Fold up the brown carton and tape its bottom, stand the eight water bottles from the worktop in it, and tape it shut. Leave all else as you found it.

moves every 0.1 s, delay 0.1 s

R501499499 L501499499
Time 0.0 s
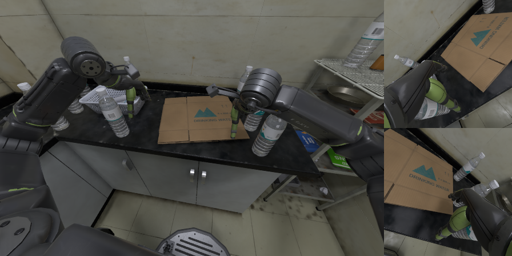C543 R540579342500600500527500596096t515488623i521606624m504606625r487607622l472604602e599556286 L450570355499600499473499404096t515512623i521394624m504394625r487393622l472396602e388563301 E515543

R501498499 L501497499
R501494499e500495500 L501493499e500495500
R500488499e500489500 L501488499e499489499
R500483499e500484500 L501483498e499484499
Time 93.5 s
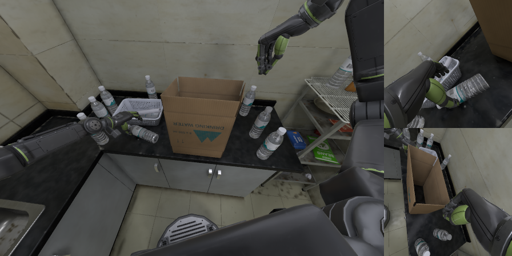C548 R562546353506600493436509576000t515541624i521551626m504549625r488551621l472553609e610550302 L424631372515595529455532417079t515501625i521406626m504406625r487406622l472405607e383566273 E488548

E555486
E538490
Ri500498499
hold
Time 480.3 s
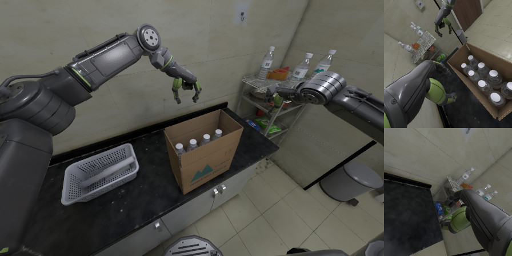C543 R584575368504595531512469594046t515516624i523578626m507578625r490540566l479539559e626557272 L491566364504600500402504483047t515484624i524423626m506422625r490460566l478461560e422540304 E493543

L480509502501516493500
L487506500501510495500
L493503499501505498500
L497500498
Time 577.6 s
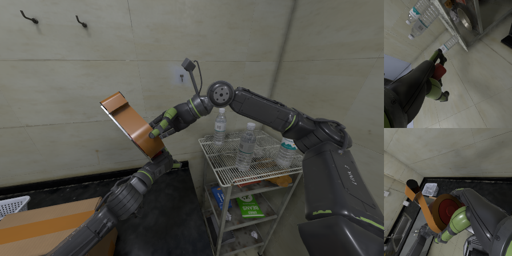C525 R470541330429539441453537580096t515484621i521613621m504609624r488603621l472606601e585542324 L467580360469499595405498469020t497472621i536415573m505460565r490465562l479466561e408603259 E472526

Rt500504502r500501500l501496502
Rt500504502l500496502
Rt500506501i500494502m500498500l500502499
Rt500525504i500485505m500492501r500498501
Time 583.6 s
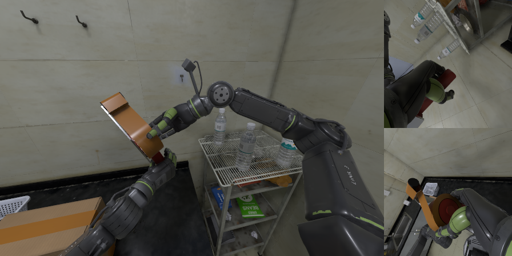C525 R471541330430539440452537580096t517492624i520610621m504609625r487604622l472603603e585543324 L471580348469499595405498469047t514484625i521423626m504423626r488423622l471421611e407608254 E472526

L508499473i500481499m500486500r500485499l501486497
L507499474i500496499
R499498498 L506499478i500503501
L504499484r500499500
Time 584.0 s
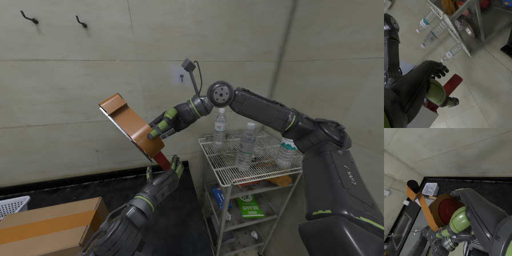C525 R470541330430539440452537580096t515492624i521609622m504608625r487603622l472603603e585543325 L474580337469499595405498469076t515498624i521406625m504409626r488408621l473409609e408611252 E472526

Rt500543500i499475505 L502499490i500502500
L501499494
hold
hold
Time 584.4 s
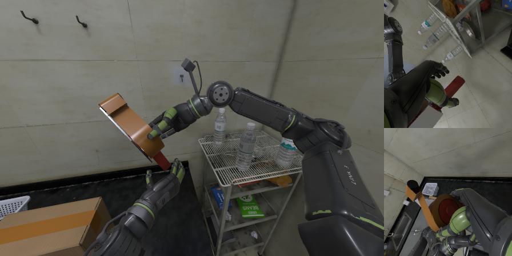C525 R470541330430539440452537580096t515492623i520609622m504608625r487603622l472603603e585543324 L475580335469499595405498469075t515498624i521408625m504409626r488408621l473409608e409612251 E472526

hold
hold
L500498499
L501498499
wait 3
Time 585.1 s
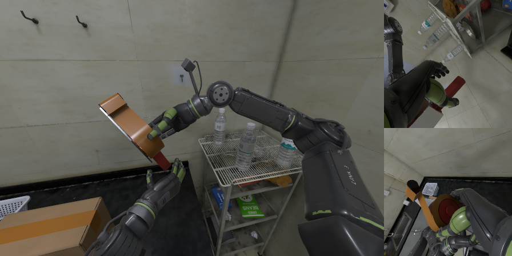C525 R470541330430539440452537580096t515492623i520609622m504608625r487603622l472603603e585543324 L475580335469499595405498469075t515498624i521408625m504409626r488408621l473409608e409612251 E472526

R502495504504501500500 L492499496499499497500
R505491513507502500500 L483498492498498494500
R508486524512503499500 L471497488496496491500
R511482532517504499500 L461496484494493488500
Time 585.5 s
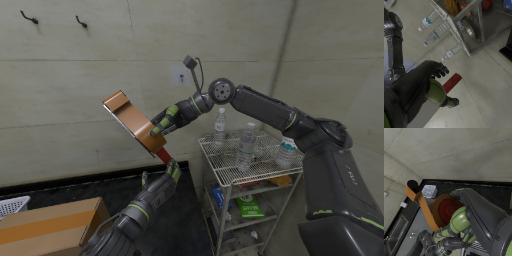C525 R472538336429545446455529584096t515492623i520609622m504608625r487603622l472603603e585542324 L468580333466505594406504466075t515498624i521408625m504409626r488408621l473409608e405613247 E472526

R515479538519505498500 L454496482493492486500
R518479541520506497500 L452496482492492485500
R521478542519507496500 L451496482492492485500
R524479542519508496500e502491496 L450495482493491485500
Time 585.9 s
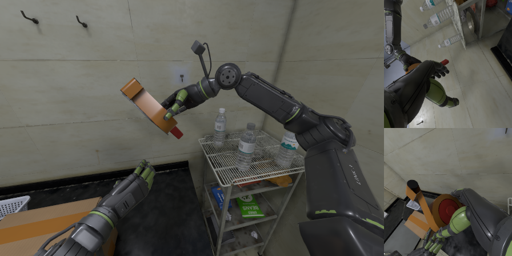C525 R480531355428561468463506593096t515492623i520609622m504608625r487603622l472603603e585539323 L448579325459524588413519454075t515498624i521408625m504409626r488408621l473409608e396611236 E472526

R527479540518508495500 L450496483493491485500
R529480538516508494500 L451497483493491486500
R531482537514508493500 L450496483493492486500
R533483536513509493500 L450496483492492485500
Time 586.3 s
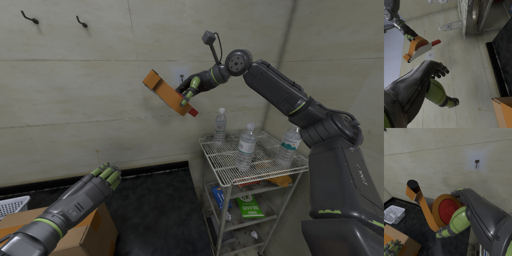C525 R494524374431572492474486596096t515492623i520609622m504608625r487603622l472603603e586537322 L426579318455543579426531441075t515498624i521408625m504409626r488408621l473409608e386606221 E472526

R535484534512509492500 L450496483492491485500
R537486532510509491500e501492496 L450497483493491485500
R540487530509510491500e502491495 L449497483493492485500
R542489528508510491500i499477505r502491502 L449497483493492486500
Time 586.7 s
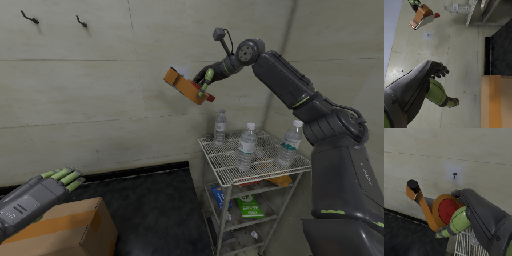C525 R510519390441580512485474595096t515492623i520609622m504608625r487603622l472603603e587534320 L404579311458561567442539428075t515498624i521408625m504409626r488408621l473409608e378596205 E472526

R545492526506510490500 L449497482492491486500
R546494524504510490500 L449497483492491485500
R547497521503509489500 L450497484493492485500
R548499518501509489500 L449497483493492485500
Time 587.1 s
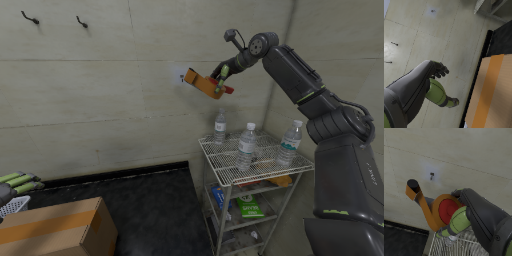C525 R531518402457587525494470595096t515492623i520609622m504608625r487603622l472603603e588532320 L382578304466577554461541417075t515498624i521408625m504409626r488408621l473409608e375586193 E472526

R549501515499509489500e501494496 L449497483492492486500e497487491
R550504512498509489500e502494496 L448497483492491486500e497491498
R551507509496508489500e501496496 L448497483493491485500
R550511506494507489500 L449498483493492485500
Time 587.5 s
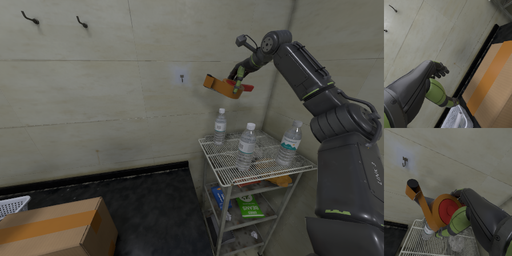C525 R554521408474593525502475597096t515492623i520609622m504608625r487603622l472603603e588530318 L360578296478588541481538409075t515498624i521408625m504409626r488408621l473409608e374581190 E472526

R550513502493507489500 L448498483492492486500
R548517499491506490500 L450498484492492486500
R545520497490505491500 L456498485494492488500
R540523497489504492500 L464498487495494490500
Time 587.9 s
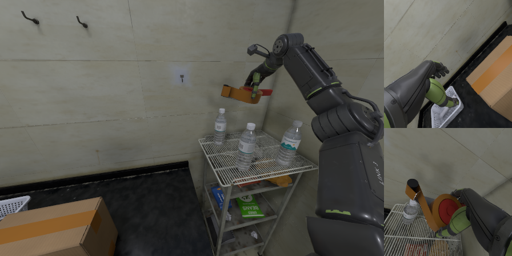C525 R575530408490599513507488599096t515492623i520609622m504608625r487603622l472603603e588530318 L340577289494595530499530405075t515498624i521408625m504409626r488408621l473409608e372578197 E472526

R533526502491503493500 L477499491496496494500
R523528508494501495500 L489499495498498497500
R516531515497501497500 L495499498
R509532519
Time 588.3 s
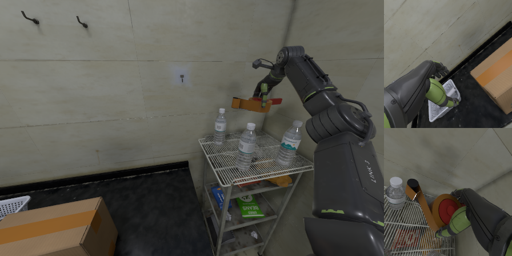C525 R587543412497600502510498599096t516492623i520609622m504608625r487603622l472603603e586533321 L333577287500596526504526404075t515498624i521408625m504409626r488408621l473409608e371576202 E472526

R505534519 L500500498
R503534517
R502535512e500514506
R500535508e506515502
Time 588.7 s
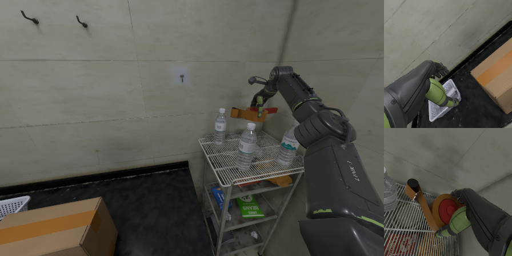C525 R589559419498600502510498599096t516492623i520609622m504608625r487603622l472603603e584539324 L333577287499596526505526404075t515498624i521408625m504409626r488408621l473409608e372576201 E472526

R501536506500500500500t498543500i500477505r501493501e506517500 L500499498
R500536505e505517500
R498535503e507517499
R497534501e508516497
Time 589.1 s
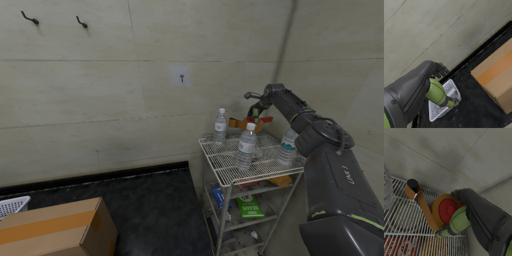C525 R589576422498600502510498599096t515492623i521609622m504608625r487603622l472603603e588546324 L333577287499596526505526404075t515498624i521408625m504409626r488408621l473409608e371576201 E472526

R497531500
R498528499
R499524498
R498519498
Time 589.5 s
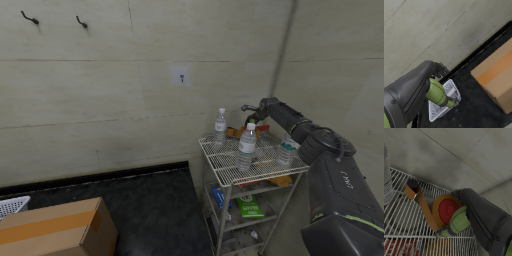C525 R588590423498600502510498599096t515492623i521609622m504608625r487603622l472603603e591552323 L333577287499596526505526404075t515498624i521408625m504409626r488408621l473409608e371576201 E472526

R499512498
R500506498
R500501498
Rt500543500m500481501r501492501
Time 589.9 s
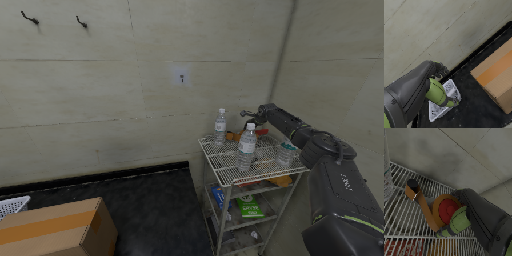C525 R588595423498600502510498599096t515492623i521609622m504608625r487603622l472603603e592554322 L333577287499596526505526404075t515498624i521408625m504409626r488408621l473409608e371576201 E472526

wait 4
R499496499
hold
hold
hold
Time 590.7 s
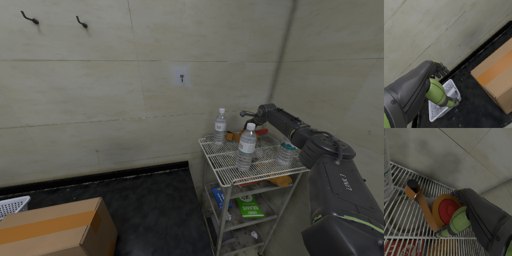C525 R588595423498600502510498599096t515492623i521609622m504608625r487603622l472603603e591554322 L333577287499596526505526404075t515498624i521408625m504409626r488408621l473409608e372576201 E472526

hold
R500499498
R500502498
R500503498
R500503498
R500502498t501542500r501491502
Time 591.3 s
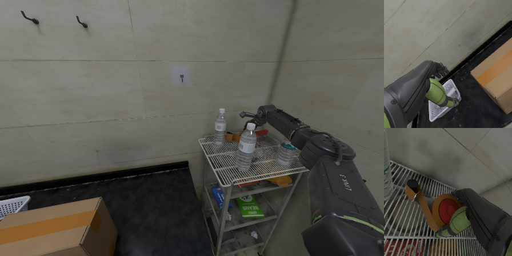C525 R588596423498600502510498599096t515492623i521609622m504608625r487603622l472603603e592555322 L333577287499596526505526404075t515498624i521408625m504409626r488408621l473409608e371576201 E472526

R499502498
R499502499
R500503498
R500504498
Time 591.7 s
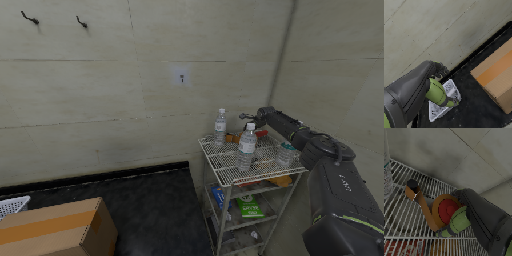C525 R588598423498600503510498599096t516493623i521608622m504607625r487602623l472603603e592555322 L333577287499596526505526404075t515498624i521408625m504409626r488408621l473409608e372576201 E472526

R500497499
hold
hold
hold
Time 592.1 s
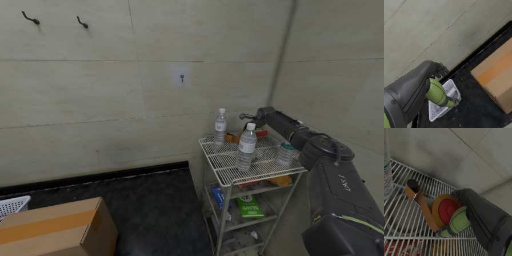C525 R588598423498600502510498599096t516492624i521608622m504607625r487602623l472603603e592555322 L333578287499596526505526404075t515498624i521408625m504409626r488408621l473409608e372576201 E472526

hold
hold
R500499498t499523502i500488503m500490501r501496501
Rt500503500i500499500m500499500r500499500
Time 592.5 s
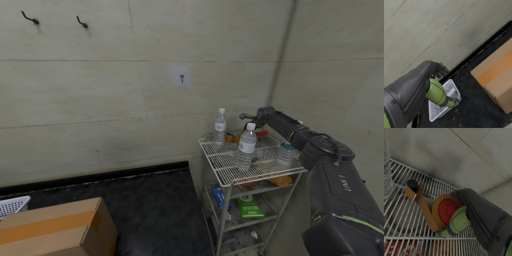C525 R588598423498600502510498599096t516492623i521608622m504607625r487602623l472603603e592555322 L333577287499596526505526404075t515498624i521408625m504409626r488408621l473409608e372576201 E472526

Rt500499500i500502499m500502499r500502500l500501499
Rt500496500i500503498m500503498r500503499l500504498
Rt500492498i500508494m500508494r500509495l500507495
Rt499481491i500519485m500518487r500518489l499517486
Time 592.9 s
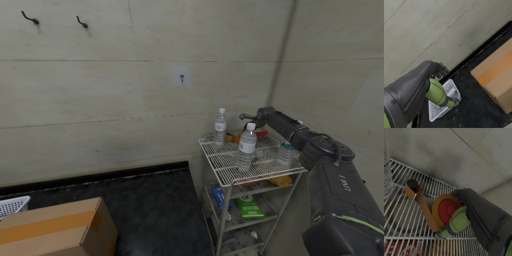C525 R588598423498600502510498599096t517488623i521612620m504611623r487606622l473604603e592555322 L333578287499596526505526404075t515498624i521408625m504409626r488408621l473409608e372576201 E472526

Rt502479486i500516488m500513491r501514492
Rt501487491i500508495m500506496r501510493l498511491
Rt497497497i500497503r500505496l498506495
Rt497501501i500494505l499503497
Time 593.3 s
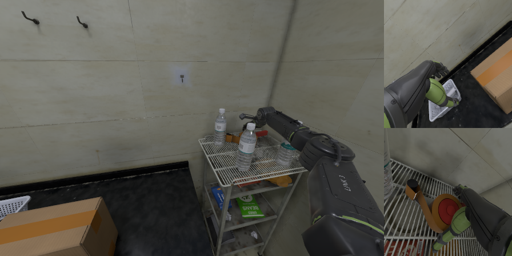C525 R588598423498600502510498599096t518468611i521629608m504625613r488623611l471619591e592555323 L333578287499596526505526404075t515498624i521408625m504409626r488408621l473409608e372576201 E472526

Rt498501500i500496503
hold
hold
hold
hold
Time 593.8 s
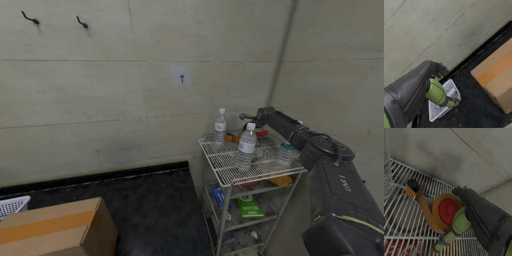C525 R588598423498600502510498599096t515469612i521624612m504625613r487625609l471620589e592555322 L333578287499596526505526404075t515498624i521408625m504409626r488408621l473409608e372576201 E472526

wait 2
R501497499
R501493499
R500487498
R500481498
R500475499
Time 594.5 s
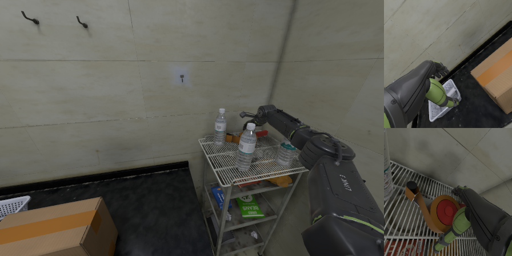C525 R588594423498600502510498599096t515469612i521624612m504625613r487625609l471620589e592554323 L333578287499596526505526404075t515498624i521408625m504409626r488408621l473409608e372576201 E472526

R500470498
R500466498
R500462497
R499458495
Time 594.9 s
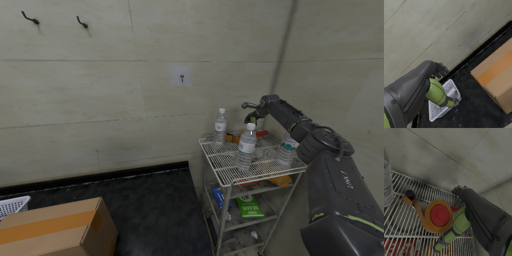C525 R588580423498600502510498599096t515469612i521624612m504625613r487625609l471620589e589549324 L333578287499596526505526404075t515498624i521408625m504409626r488408621l473409608e372576201 E472526

R499454493
R499451492
R498451488
R496451482e496476495
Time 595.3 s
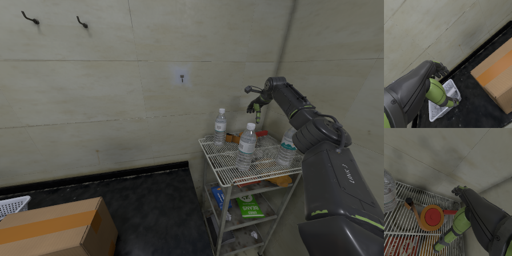C525 R587560420497600502510498599096t515469612i521624612m504625613r487625609l471620589e584540325 L333578287499596526505526404075t515498624i521408625m504409626r488408621l473409608e372576201 E472526

R495454476e505479490
R494456469
R492460462
R490465457
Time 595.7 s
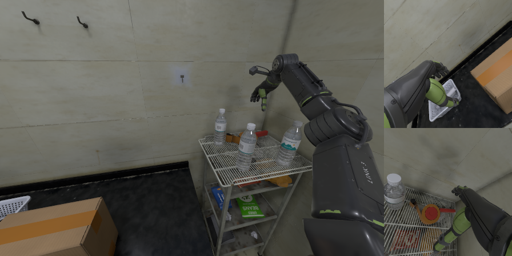C525 R584541408498600503510498599096t515469612i521624612m504625613r487625609l471620589e590534319 L333578287499596526505526404075t515498624i521408625m504409626r488408621l473409608e372576201 E472526

R490471454
R489477453
R490483459
R493488470
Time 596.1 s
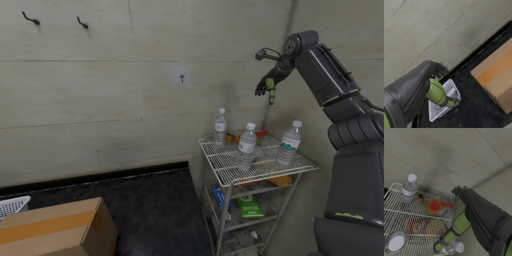C525 R579531389498600503510497599096t515469612i521624612m504625613r487625609l471620589e598535313 L333578287499596526505526404075t515498624i521408625m504409626r488408621l473409608e372577202 E472526

R496493482
R498496492
hold
hold
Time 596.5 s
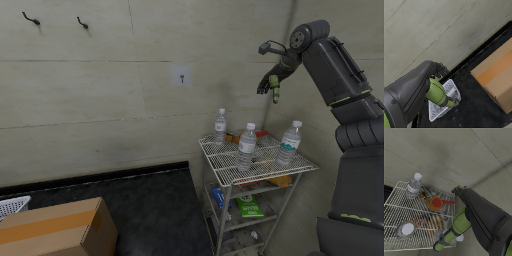C525 R578529385498600503510498599096t515469612i521624612m504625613r487625609l471620589e599535312 L333578287499596526505526404075t515498624i521408625m504409626r488408621l473409608e372577202 E472526

hold
hold
R501500498
hold
hold
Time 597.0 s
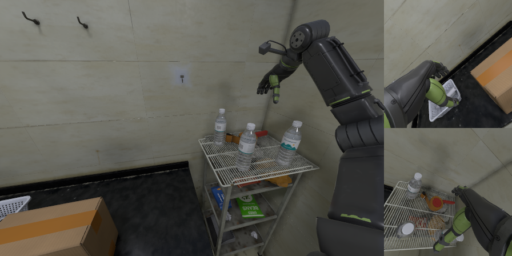C525 R578529384498600502510498599096t515469612i521624612m504625613r487625609l471620589e599535312 L333578287499596526505526404075t515498624i521408625m504409626r488408621l473409608e372577202 E472526

R500500499
hold
hold
hold
hold
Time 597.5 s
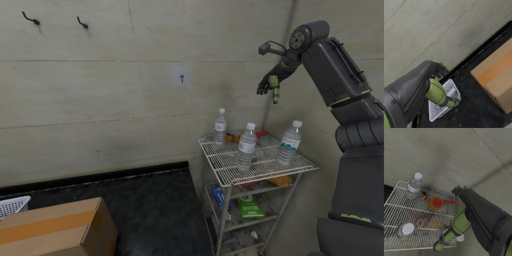C525 R578530384498600502510498599096t515469612i521624612m504625613r487625609l471620589e599535312 L333578287499596526505526404075t515498624i521408625m504409626r488408621l473409608e372576202 E472526

hold
hold
hold
hold
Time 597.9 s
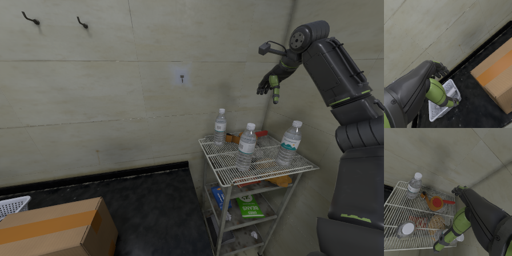C525 R578530384498600502510498599096t515469612i521624612m504625613r487625609l471620589e599535312 L333578287499596526505526404075t515498624i521408625m504409626r488408621l473409608e372576202 E472526

hold
hold
hold
hold
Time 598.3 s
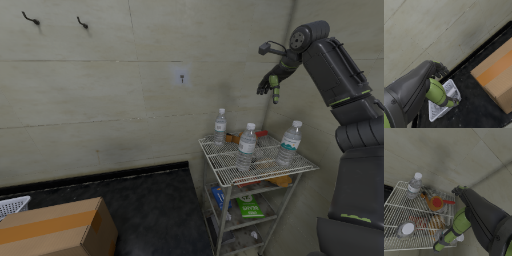C525 R578530384498600502510498599096t515469612i521624612m504625613r487625609l471620589e599535312 L333578287499596526505526404075t515498624i521408625m504409626r488408621l473409608e372576202 E472526

done
